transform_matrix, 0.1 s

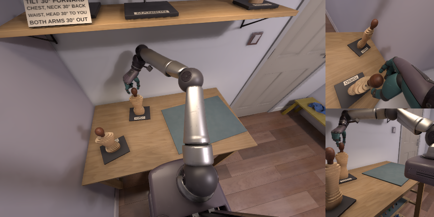R 620 202 267, 2 0 -100, -46 89 -1, 32, tips 15 14 124, 15 79 125, 6 44 74, -10 40 66, -21 39 59. Base. Camera 18 138 805, 60 -13 -79, -21 -98 0
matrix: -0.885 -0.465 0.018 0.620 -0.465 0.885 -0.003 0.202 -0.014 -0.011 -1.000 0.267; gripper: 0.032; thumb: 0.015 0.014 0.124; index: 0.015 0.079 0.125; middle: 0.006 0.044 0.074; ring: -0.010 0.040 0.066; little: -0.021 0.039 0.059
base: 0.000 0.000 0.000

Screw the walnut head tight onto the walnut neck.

matrix: -0.741 -0.672 0.008 0.619 -0.672 0.741 0.001 0.201 -0.007 -0.005 -1.000 0.263; gripper: 0.025; thumb: 0.015 0.015 0.124; index: 0.015 0.078 0.125
